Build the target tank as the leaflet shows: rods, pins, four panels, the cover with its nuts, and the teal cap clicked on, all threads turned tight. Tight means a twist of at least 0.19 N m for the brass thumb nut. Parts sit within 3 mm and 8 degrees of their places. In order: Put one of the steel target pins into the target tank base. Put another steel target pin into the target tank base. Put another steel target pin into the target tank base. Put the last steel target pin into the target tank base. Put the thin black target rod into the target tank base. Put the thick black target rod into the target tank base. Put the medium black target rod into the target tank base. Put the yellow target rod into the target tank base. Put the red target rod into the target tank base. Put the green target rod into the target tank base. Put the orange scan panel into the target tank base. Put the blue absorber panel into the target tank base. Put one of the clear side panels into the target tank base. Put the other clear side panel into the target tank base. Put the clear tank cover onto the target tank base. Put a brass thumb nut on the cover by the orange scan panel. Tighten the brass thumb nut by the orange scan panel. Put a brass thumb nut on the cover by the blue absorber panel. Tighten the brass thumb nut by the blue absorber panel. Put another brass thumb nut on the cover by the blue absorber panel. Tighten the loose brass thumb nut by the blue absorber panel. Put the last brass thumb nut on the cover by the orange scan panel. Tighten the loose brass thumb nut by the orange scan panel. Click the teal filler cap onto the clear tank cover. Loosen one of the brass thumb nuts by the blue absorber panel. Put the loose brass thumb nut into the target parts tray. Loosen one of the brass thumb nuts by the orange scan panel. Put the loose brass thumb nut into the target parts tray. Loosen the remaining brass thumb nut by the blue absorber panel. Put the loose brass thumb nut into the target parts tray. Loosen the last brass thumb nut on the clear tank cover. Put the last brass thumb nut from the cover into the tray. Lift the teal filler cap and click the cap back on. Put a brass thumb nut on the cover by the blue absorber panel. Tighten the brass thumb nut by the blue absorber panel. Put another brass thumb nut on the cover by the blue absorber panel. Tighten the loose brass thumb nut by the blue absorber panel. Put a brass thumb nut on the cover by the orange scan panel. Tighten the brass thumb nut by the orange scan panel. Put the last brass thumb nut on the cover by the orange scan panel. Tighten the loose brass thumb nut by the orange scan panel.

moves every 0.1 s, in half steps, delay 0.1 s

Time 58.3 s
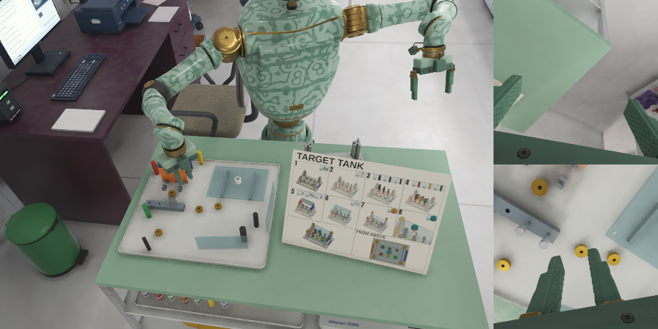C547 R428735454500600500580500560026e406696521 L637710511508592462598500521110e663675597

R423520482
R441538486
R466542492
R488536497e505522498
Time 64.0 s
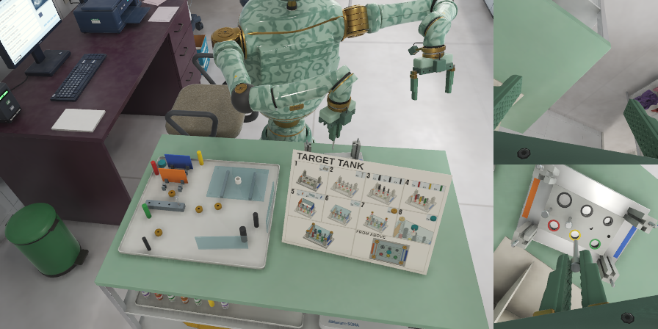C547 R555723480498600500580502560010e487684491 L637710511508592462598500521110e663675597

R516560503
R504568500
R501566498
R498552499
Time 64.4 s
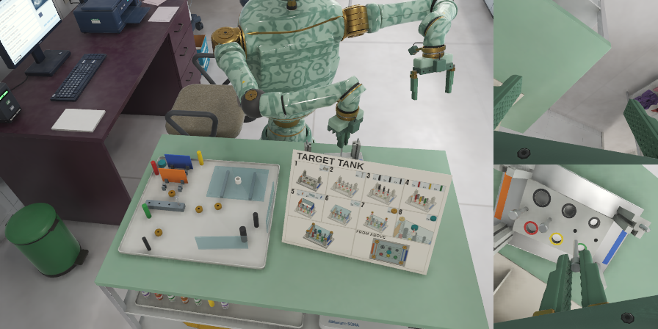C547 R561735481498600500580501560010e492693494 L637710511508592462598500521110e663675597

R497538501
R497520501
hold
R500500500
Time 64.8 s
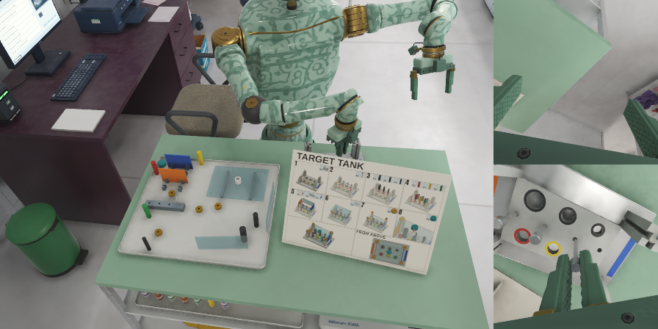C547 R561744481499600500580501560010e491699495 L637710511508592462598500521110e663675597

hold
hold
R499504502e503510503
R497510501
R498514499
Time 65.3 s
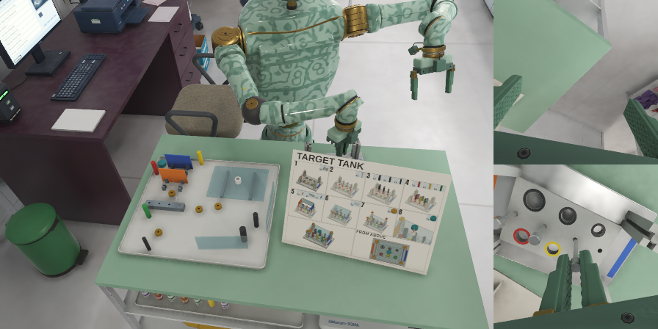C547 R561745482499600500580501560010e491700495 L637710511508592462598500521110e663675597

R498512499
hold
hold
hold
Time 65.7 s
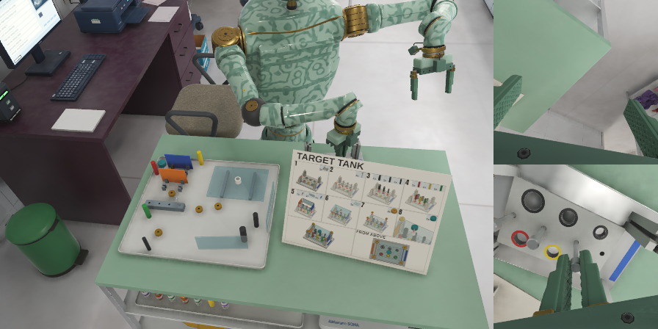C547 R561747481499600500580501560010e491702496 L637710511508592462598500521110e663675597

R500504500
R500508500
R499508502
R499504502500500500510
R500502500500500500508
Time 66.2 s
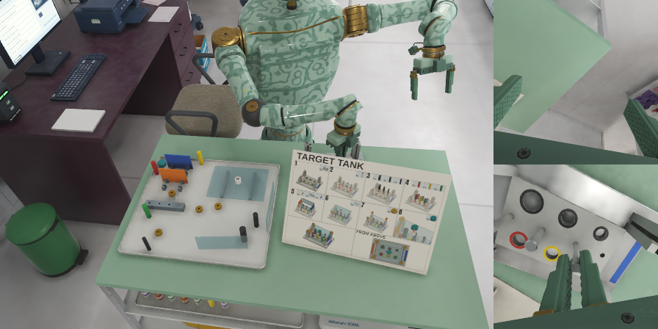C547 R561748481499600500580501560010e491703496 L637710511508592462598500521110e663675597

R500500500
hold
R499496502
R499482502
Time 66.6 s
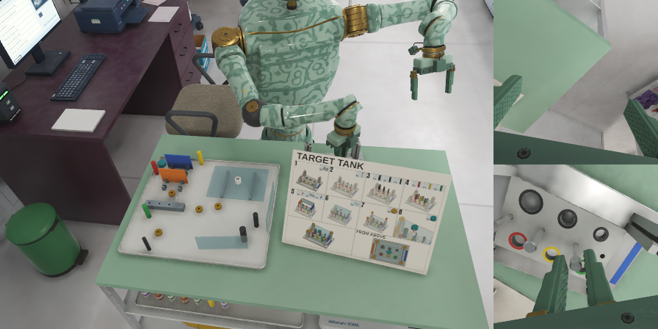C547 R561748481499600500580501560018e491703496 L637710511508592462598500521110e663675597

R498466499500500500508
R496450500
R487442499
R466454494
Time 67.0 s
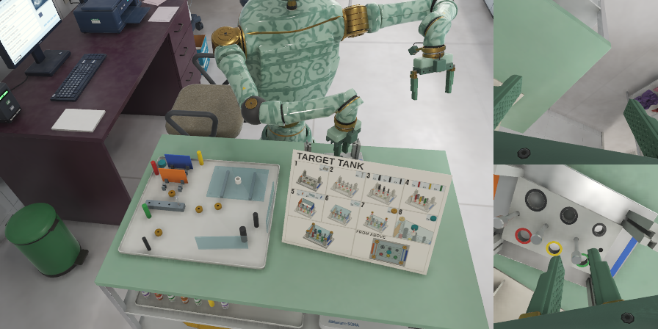C547 R560742481499600500580501560026e491698495 L637710511508592462598500521110e663675597

R444474489
R421490481e428504485
R403496478e411510488
R395500477e403508493
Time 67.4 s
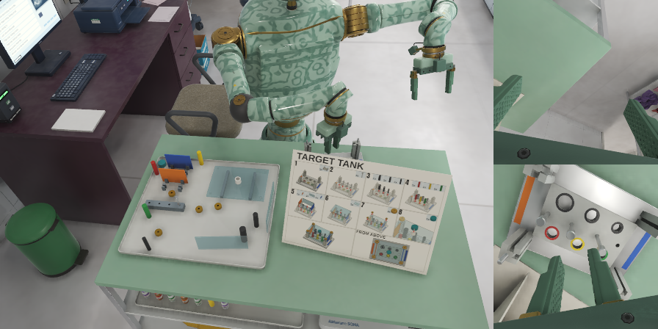C547 R549735479499600500580501560026e480695491 L637710511508592462598500521110e663675597

R393500476e402506500
R395502477e404506507
R393502476e408504513
R391502475499500502500e409504520
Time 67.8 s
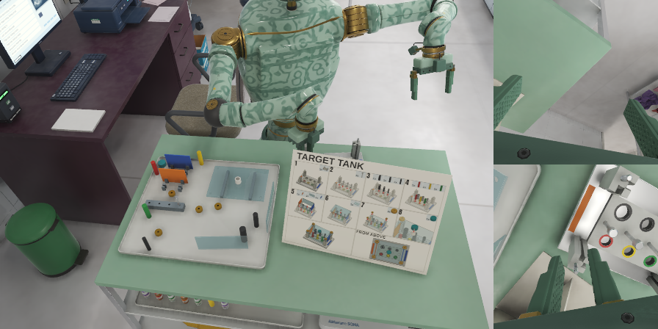C547 R527735473499600500580501560026e459696491 L637710511508592462598501521110e663675597

R391500475e411504525
R393500476e416504529
R393500476e421504532
R393500476500500500500e426504536
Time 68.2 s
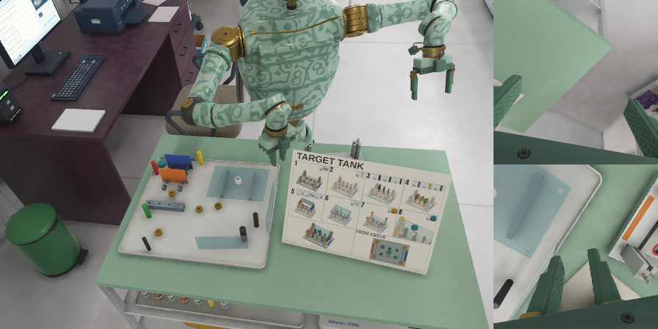C547 R504735468499600500580501560026e440697496 L637710511508592462598500521110e663675597

R393500476e430502537
R395500477e438500539
R395500477e444500539
R395500477e449498539
